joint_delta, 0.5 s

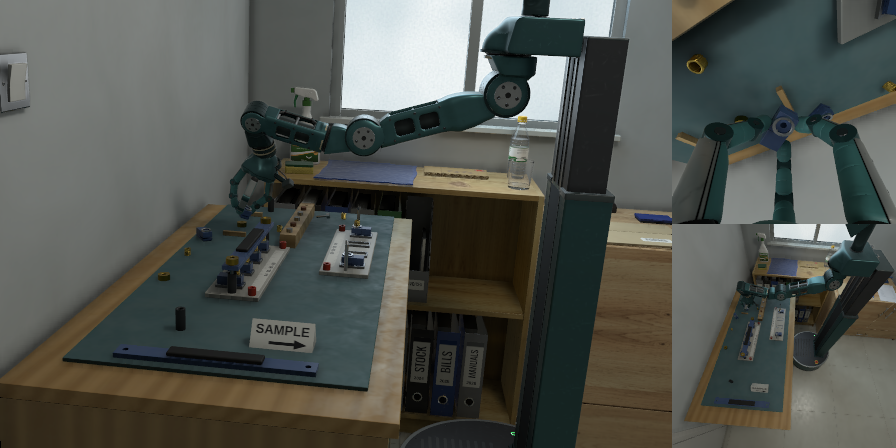R joints -3 64 40 -23 -114 -34, 706 -10 935, 41 0 -91, 75 57 34, 29, tips 0 -26 153, 19 11 152, -18 10 152. Torso joints 624. Base. Camera 302 1755 1409, 9 -96 -27, -99 -10 5

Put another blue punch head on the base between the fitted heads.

R532468579782516903485t500509497i497495499m502495498 B500500500
